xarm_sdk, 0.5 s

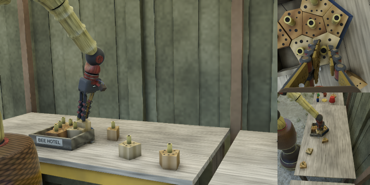R 573 -111 115, 12 29 -95, 92 -39 0, 15. Camera -735 -701 416, 96 24 -15, 24 -97 -3
arm.set_servo_cartesian([572.9, -111.1, 115.2, -179.9, -18.6, 66.8])
arm.set_gripper_position(98)

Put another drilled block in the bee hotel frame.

arm.set_servo_cartesian([573.5, -110.9, 94.5, -180.0, -18.5, 66.7])
arm.set_gripper_position(0)
